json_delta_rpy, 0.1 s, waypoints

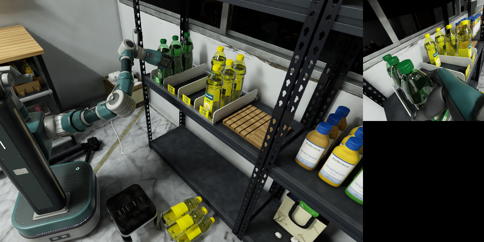R 292 -703 820, 63 -53 -56, -64 -77 0, 85, tips 15 -4 124, 21 97 126, 4 96 125, -13 97 122, -28 97 106. Base. Camera -889 -469 1360, 74 -22 -64, -27 -96 1

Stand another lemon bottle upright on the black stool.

{"arm": {"position": {"x": -31.9, "y": 37.7, "z": 38.6}, "grip": 0.96, "thumb": {"thumb_x": 0.1, "thumb_y": -2.5, "thumb_z": 0.5}, "index": {"index_x": 0.0, "index_y": 3.2, "index_z": 0.0}, "middle": {"middle_x": 0.0, "middle_y": 3.9, "middle_z": -0.1}, "ring": {"ring_x": 0.0, "ring_y": 3.8, "ring_z": -0.1}, "little": {"little_x": -0.8, "little_y": 3.1, "little_z": -1.6}}, "base": {"forward": -0.5, "left": 0.3, "turn_left": 0.0}}
